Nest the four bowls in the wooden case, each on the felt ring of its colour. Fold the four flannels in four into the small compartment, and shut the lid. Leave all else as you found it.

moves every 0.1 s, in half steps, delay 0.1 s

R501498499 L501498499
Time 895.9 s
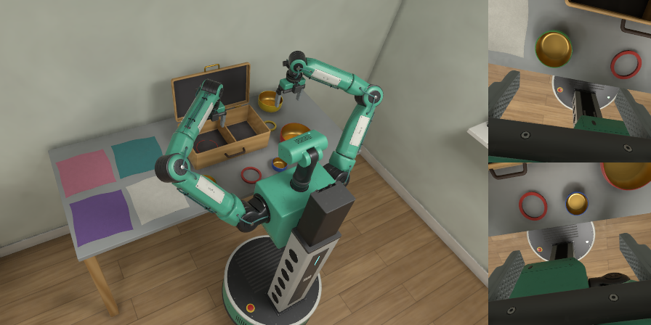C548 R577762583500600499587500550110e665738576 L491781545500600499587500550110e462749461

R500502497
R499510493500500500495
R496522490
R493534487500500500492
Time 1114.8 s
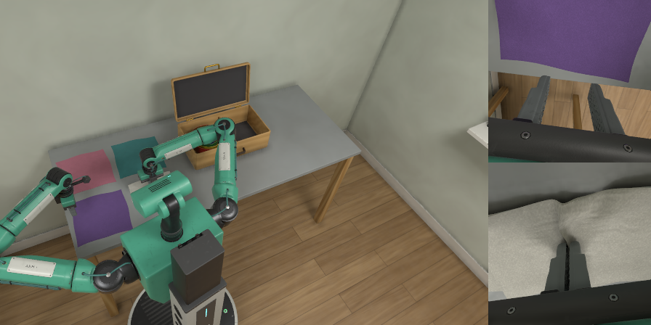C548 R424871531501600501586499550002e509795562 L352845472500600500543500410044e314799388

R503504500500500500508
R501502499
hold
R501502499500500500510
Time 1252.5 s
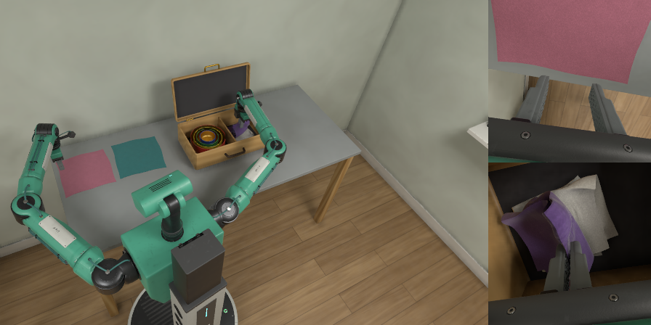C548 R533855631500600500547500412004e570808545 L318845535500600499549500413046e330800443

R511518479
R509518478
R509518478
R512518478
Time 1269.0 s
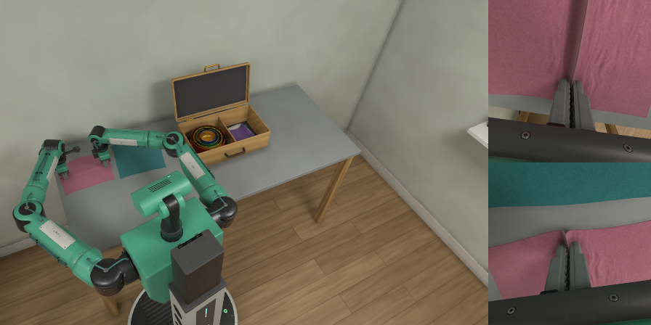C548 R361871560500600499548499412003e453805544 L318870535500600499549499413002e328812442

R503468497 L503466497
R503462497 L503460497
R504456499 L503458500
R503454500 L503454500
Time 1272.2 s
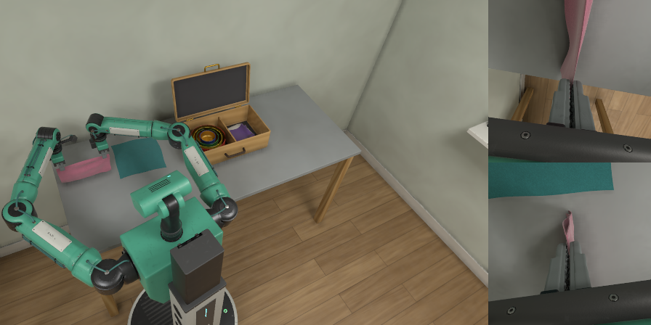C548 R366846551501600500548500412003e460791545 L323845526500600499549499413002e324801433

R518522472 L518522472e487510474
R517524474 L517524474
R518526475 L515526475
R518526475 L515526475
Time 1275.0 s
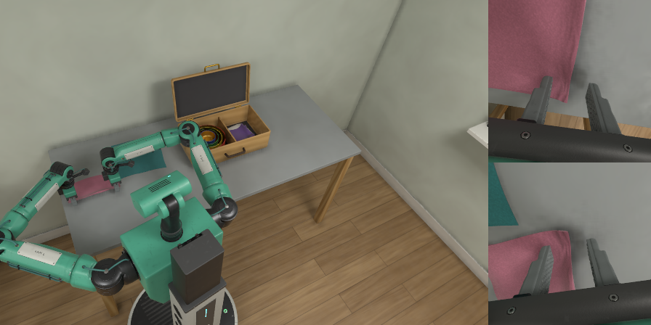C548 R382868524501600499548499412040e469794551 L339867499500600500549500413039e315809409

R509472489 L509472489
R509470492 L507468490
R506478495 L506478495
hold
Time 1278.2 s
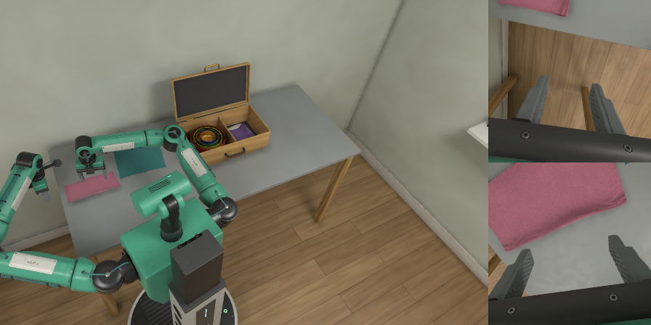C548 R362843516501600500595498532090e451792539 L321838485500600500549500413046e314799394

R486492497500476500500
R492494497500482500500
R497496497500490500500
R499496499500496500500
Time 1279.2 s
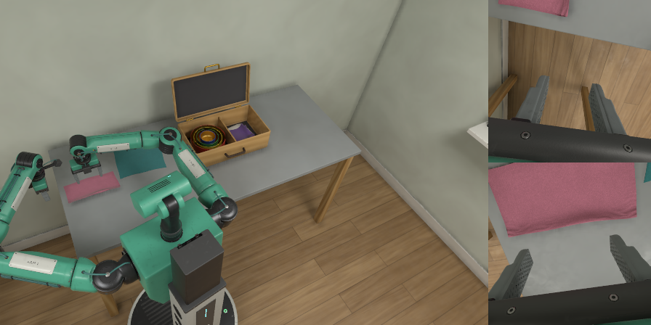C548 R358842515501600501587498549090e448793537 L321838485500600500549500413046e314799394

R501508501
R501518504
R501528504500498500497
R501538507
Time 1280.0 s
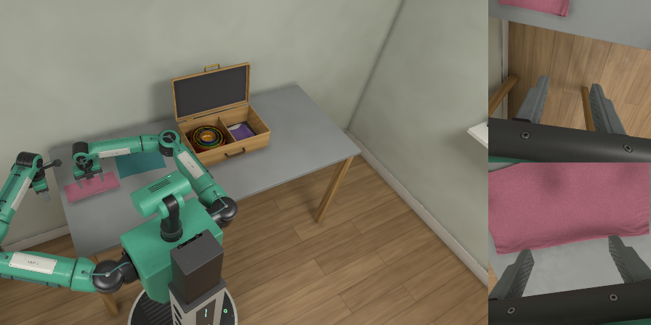C548 R357856518502600501586498550087e448798539 L321838485500600500549500413046e314799394

R501552507500500500497
R501540504
R500530503
R501520501
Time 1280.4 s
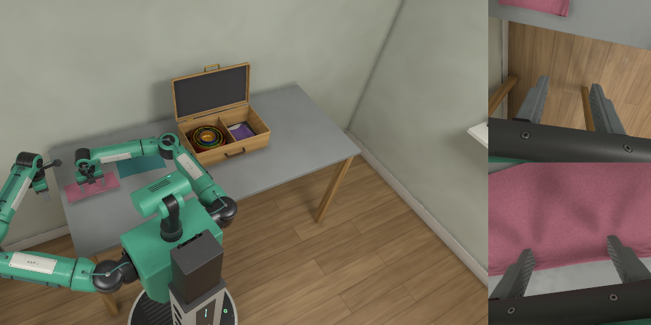C548 R357868519502600501586498551084e447805540 L321838485500600500549500413046e314799394

R501512501
R503504500
R503500500
hold
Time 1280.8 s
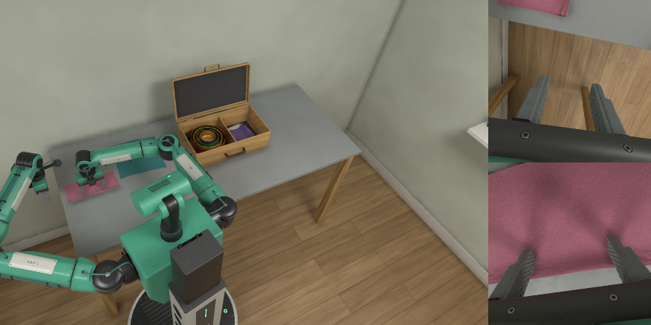C548 R357870520502600501586498551084e447807540 L321838485500600500549500413046e314799394

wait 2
R501500499
R501502499
R503504500
R503504500
R503504500
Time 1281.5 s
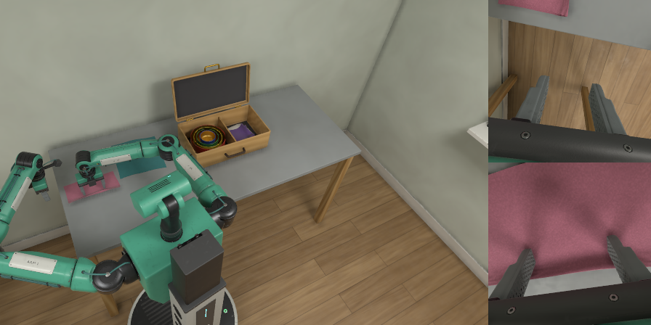C548 R357871520502600501586498551084e447807540 L321838485500600500549500413046e314799394

R503506500
hold
hold
R503504500
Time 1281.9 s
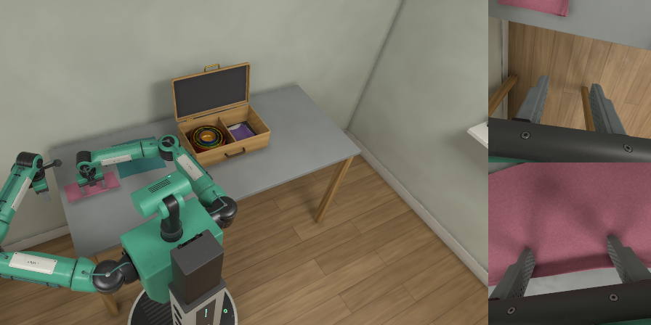C548 R357871520501600501586499551084e447807540 L321838485500600500549500413046e314799394

hold
hold
R503504500500500500500
R503504500499500501500
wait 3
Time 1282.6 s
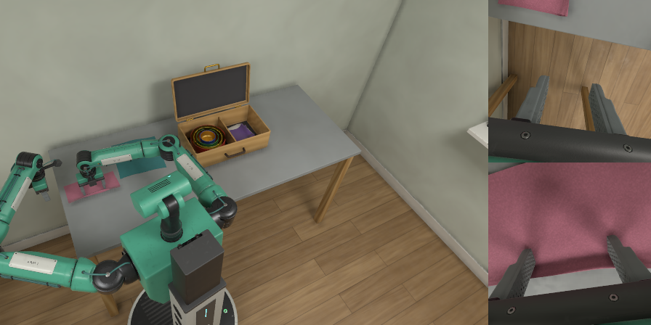C548 R357871520501600500586499551084e447808540 L321838485500600500549500413046e314799394

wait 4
R503506500
hold
R503504500501500499500
hold
R503506500
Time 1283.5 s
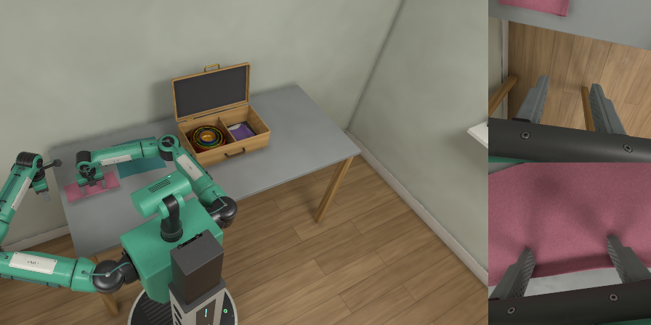C548 R357871520502600501586498551084e447807540 L321838485500600500549500413046e314799394

hold
R503506500500500500500
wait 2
R503506500500500500494
R503504500
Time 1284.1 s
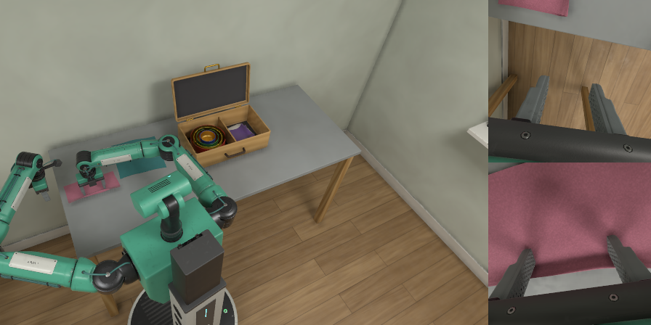C548 R357871520501600500586499551083e447807540 L321838485500600500549500413046e314799394

hold
hold
R503506500500500500493
hold
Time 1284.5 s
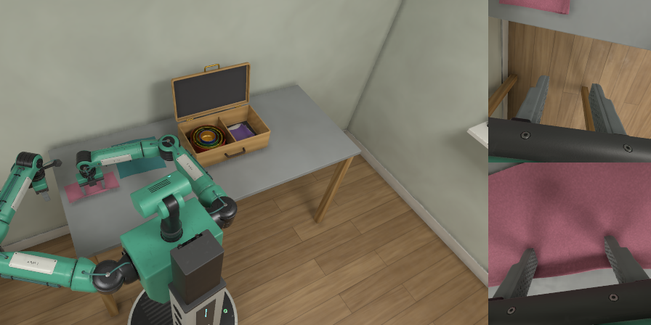C548 R357871520501600500586499551071e447807540 L321838485500600500549500413046e314799394

R504504499
hold
R501506499500498500494
hold
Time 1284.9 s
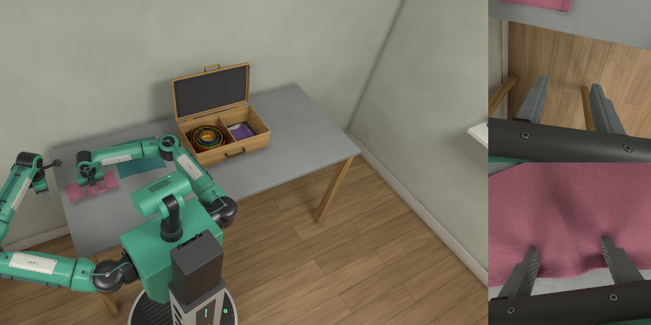C548 R357871520501600500586499551065e447807540 L321838485500600500549500413046e314799394

R504504499500500500500
hold
R503504500500500500494
hold
hold
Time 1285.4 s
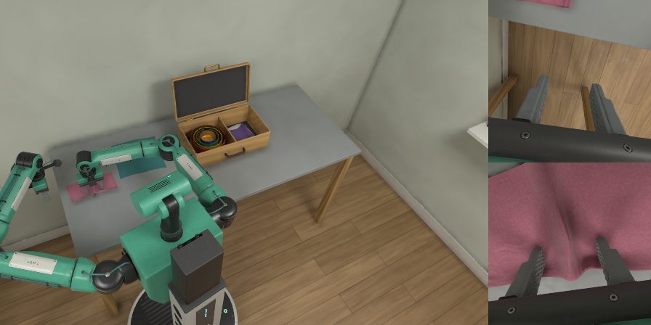C548 R357871520501600500586499551059e447807540 L321838485500600500549500413046e314799394

R501506499
R501506499500500500494
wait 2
R504504499
R504504499500500500493
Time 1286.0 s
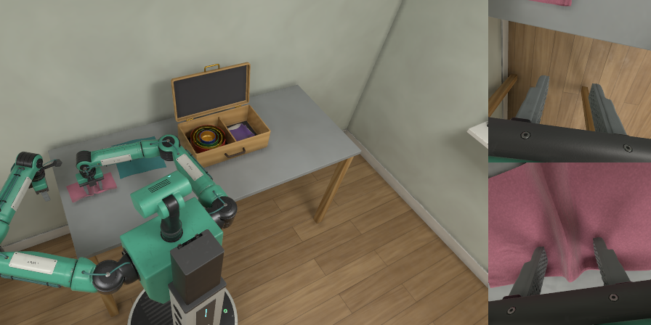C548 R357871520501600500586499551054e447807540 L321838485500600500549500413046e314799394

hold
R503506500
hold
R503504500500500500494
hold
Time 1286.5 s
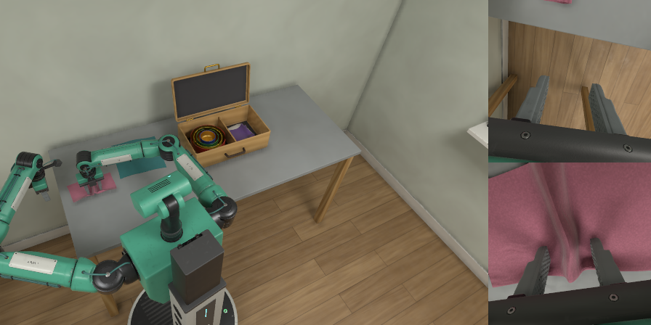C548 R357871520501600501586499551042e447807540 L322838485500600500549500413046e314799394

hold
hold
R501506499500500500494
hold
hold
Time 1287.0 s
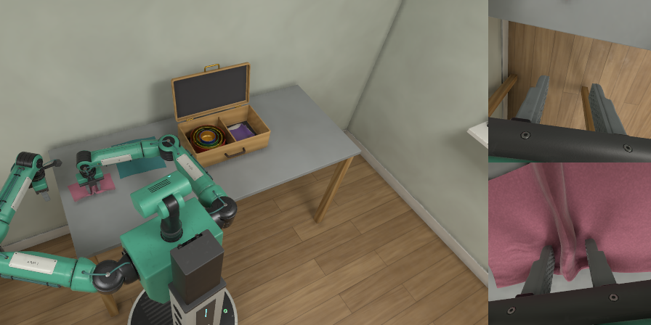C548 R357871520501600500586499551036e447808540 L321838485500600500549500413046e314799394

R504504499
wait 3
R503494500
R503490500
R500488503
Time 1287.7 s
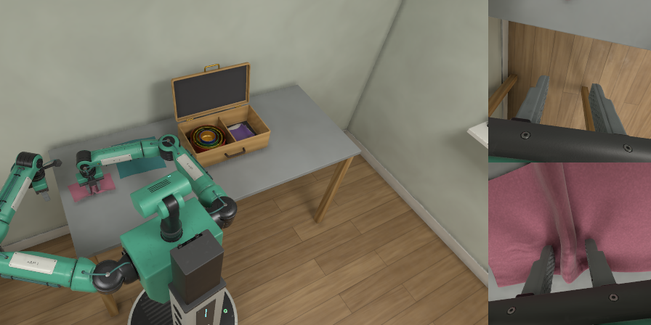C548 R357870520501600500586499551036e447807540 L321838485500600500549500413046e314799394

R497488506
R494490511
R492494518
R491500519
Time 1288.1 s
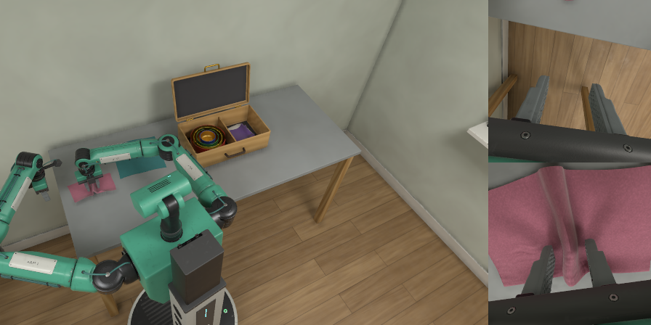C548 R355869522501600500586499551036e446807539 L321838485500600500549500413046e314799394

R491504519
R492508515
R495508510
hold
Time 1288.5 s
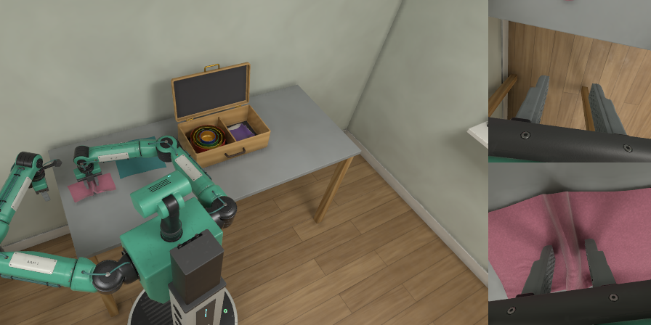C548 R353870526501600500586499551036e445808539 L321838485500600500549500413046e314799394

hold
R503498500500500500494
hold
hold
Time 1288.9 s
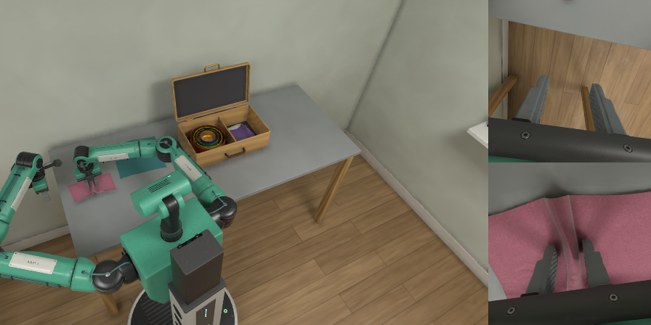C548 R353871526501600500586499551030e445808538 L321838485500600500549500413046e314799394

R503500497
R504500499501500501494
R503498500
R503498500500500500500
R501498499
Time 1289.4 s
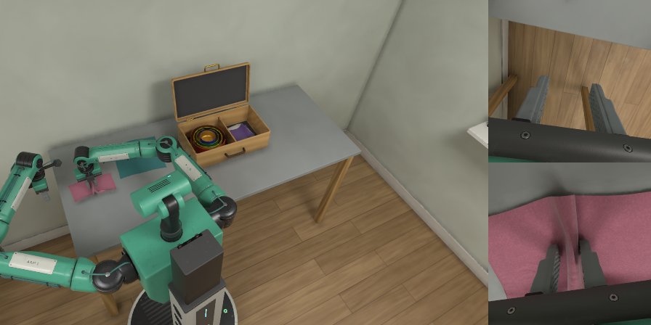C548 R353871526501600501586499551024e445808538 L321838485500600500549500413046e314799394

hold
hold
R503498500500500500494
hold
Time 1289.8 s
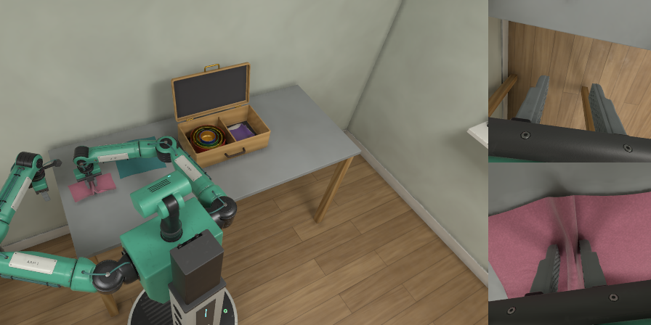C548 R353871526501600501586499551024e445808538 L321838485500600500549500413046e314799394

hold
hold
R503498500500500500493
hold
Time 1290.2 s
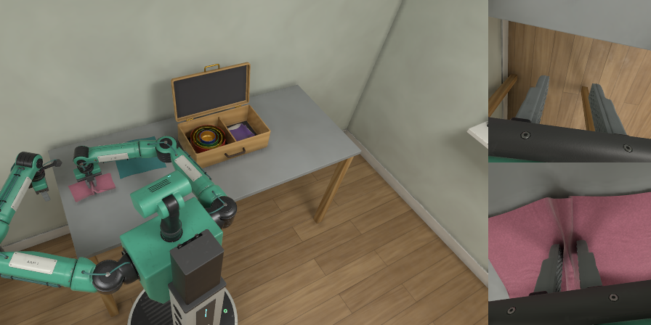C548 R353871526501600501586499551011e444808538 L321838485500600500549500413046e314799394

hold
R504498499500500500497
hold
R503500500
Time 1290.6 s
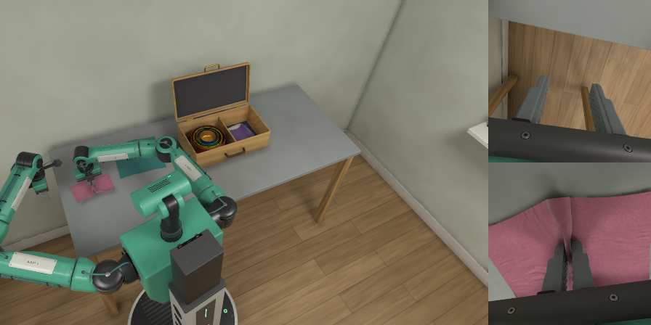C548 R353870526502600501586498551007e445808538 L321838485500600500549500413046e314799394

hold
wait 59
R501500499501500501506
hold
hold
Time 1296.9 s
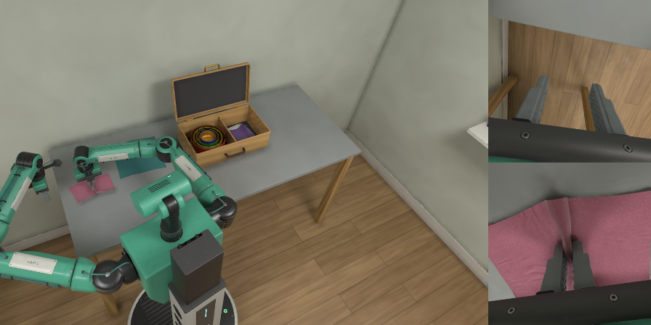C548 R353871526501600501586499551013e445808538 L321838485500600500549500413046e314799394

hold
R504498499500500500494
R503498500500500500494
R503498500
hold
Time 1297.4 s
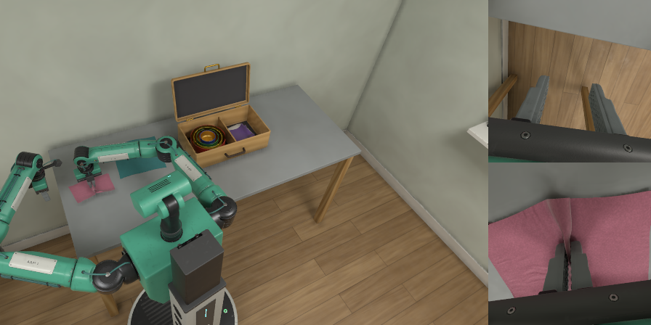C548 R353871526501600501586498551005e445808538 L321838485500600500549500413046e314799394

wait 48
R501498499500500500497
hold
hold
hold
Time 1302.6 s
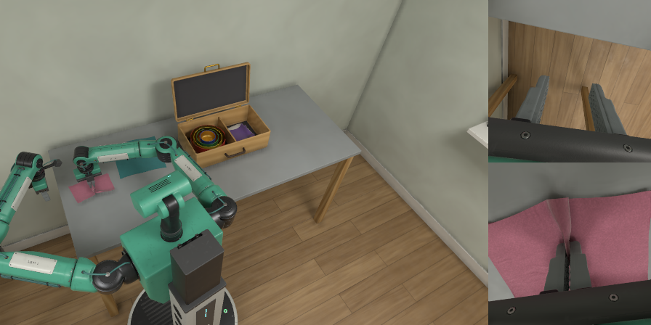C548 R353871526501600501586498551003e444808538 L321838485500600500549500413046e314799394

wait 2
R503496500
R503490500
R503482500
R503476500
R504468499
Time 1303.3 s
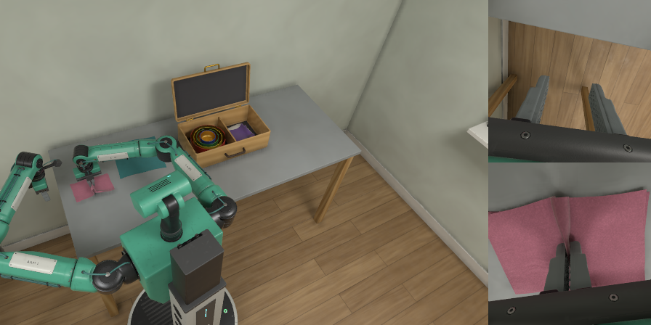C548 R353868526501600501586498551003e445807538 L321838485500600500549500413046e314799394

R504460499
R504454499500502500500
R506450500
R507448499500504500500
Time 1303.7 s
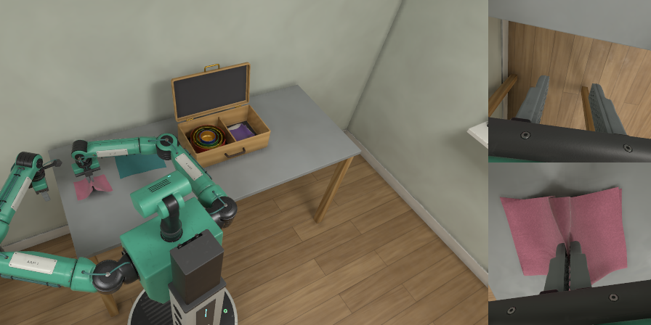C548 R353858526501600501587498550003e445802538 L321838485500600500549500413046e314799394

R510450499500506500500
R509450498500508500500
R509448498500508500500
R510450499500508500500
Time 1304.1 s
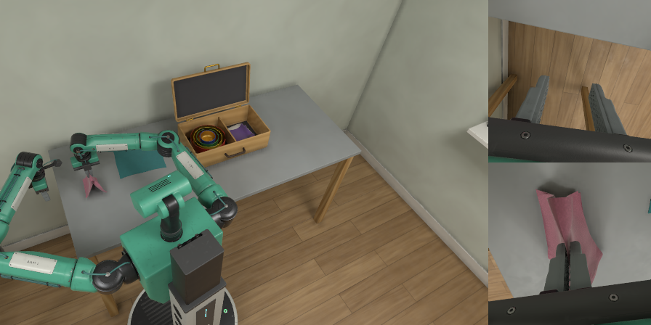C548 R354847526501600501589498545003e446796537 L321838485500600500549500413046e314799394

R508450500500508500500
R508454500500506500500
R509458498500506500500
R509466498
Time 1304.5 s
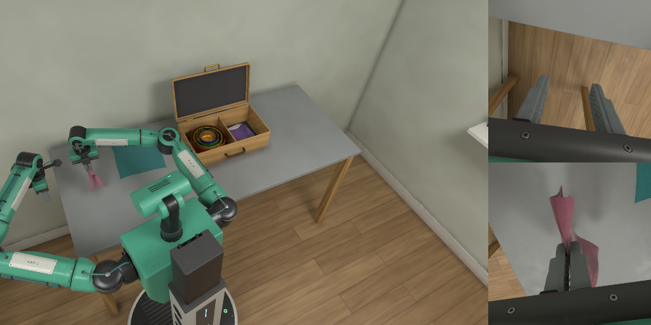C548 R356837526501600501591498541003e447792536 L321838485500600500549500413046e314799394

R507474499500504500500
R506482500
R504488502500502500500
R503492500
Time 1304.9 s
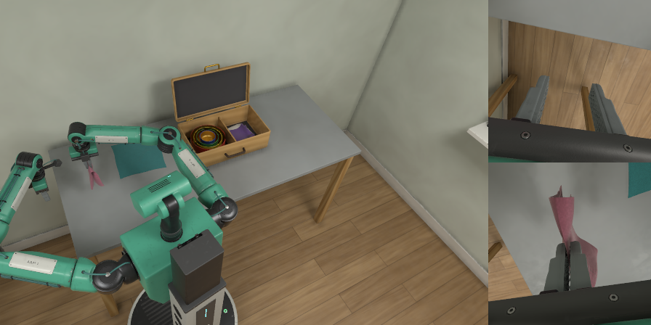C548 R356833526502600501592498539003e448790536 L321838485500600500549500413046e314799394

hold
hold
hold
hold
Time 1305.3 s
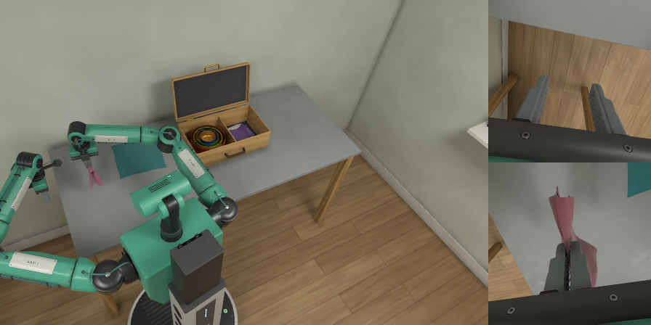C548 R356833526502600501592498539003e448789535 L321838485500600500549500413046e314799394

hold
hold
hold
hold
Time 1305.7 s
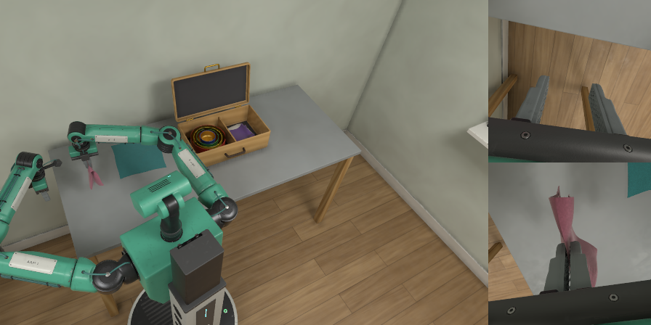C548 R356833526502600501592498539003e448789535 L321838485500600500549500413046e314799394

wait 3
R508496500500502500500
R511494500
R517490504499504501500
R524488505499508501500
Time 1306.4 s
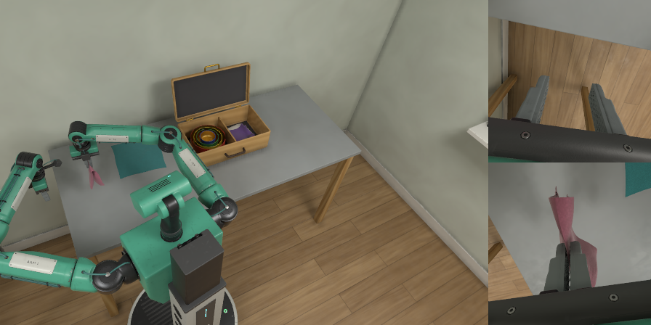C548 R358832526501600500593499537003e449789537 L321838485500600500549500413046e314799394

R529484508500510500500
R536480510500512500500
R543476512500514500500
R549474512500516500500e540480520
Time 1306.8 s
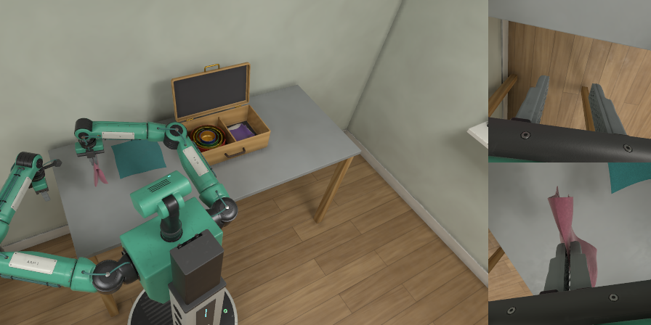C548 R365829528501600500596499529003e456787541 L321838485500600500549500413046e314799394

R556472514500518500500
R562468517500520500500
R570464520500522500500
R574462522500524500500
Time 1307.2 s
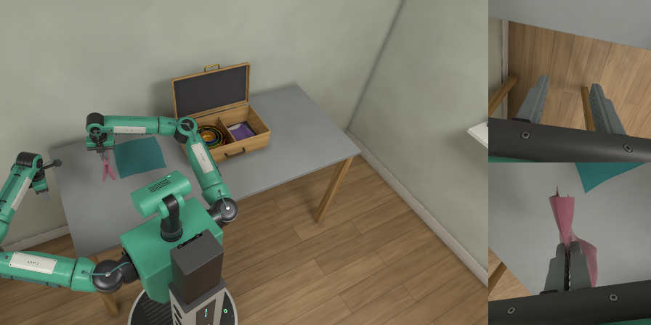C548 R376823532501600500599499516003e465783545 L321838485500600500549500413046e314799394

R577460522500526500500
R580460522500526500500
R580462525500526500500
R581468526500526500500e573486515
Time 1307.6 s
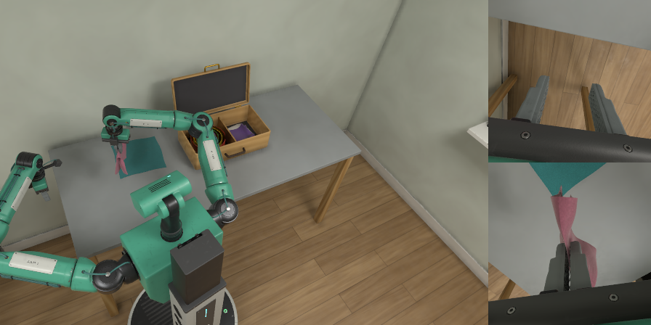C548 R395814537500600501600500494003e485778552 L321838485500600500549500413046e314799394

R582472530499524501500e576488512 L504498502
R582478533500524500500 L507498505
R583484535499522499500 L511498512
R582490536499520499500 L513498518
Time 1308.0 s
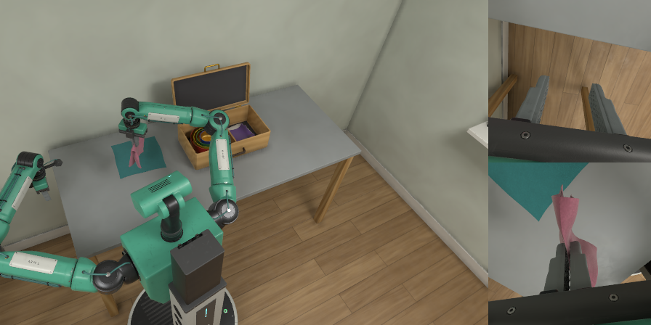C548 R412809544500600500597500476003e502777554 L322838486500600500549500413046e314799395

R582492539500520500500 L517500522
R580496540500520500500e575510505 L520500525
R580498540500520500500e575510502 L523500531500502500500
R582496539500520500500 L527500535
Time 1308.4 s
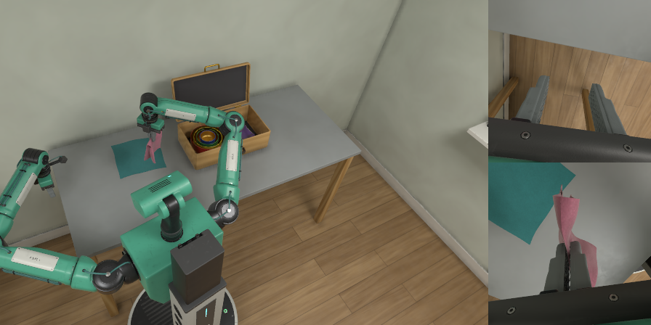C548 R430808553500600500592500462003e520779556 L326838492500600499548499412046e315799401

R582496539501520499500e572506493 L529502541
R580498540501520499500e570496485 L531502545
R579496539500518500500e569504486 L533502545500502500500
R579496539500518500500e561518490 L533502545
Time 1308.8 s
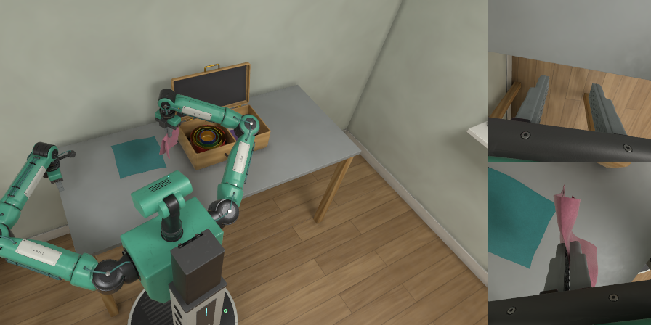C548 R445808561500600500587500450003e532779554 L332839501500600499548499412046e317798409

R579498539500520500500e557522491 L535502547501502501500
R579498539500520500500e556524490 L532502547
R579496539500518500500e553526490 L533502545501502499500
R579496539501520499500e549524488 L533504545
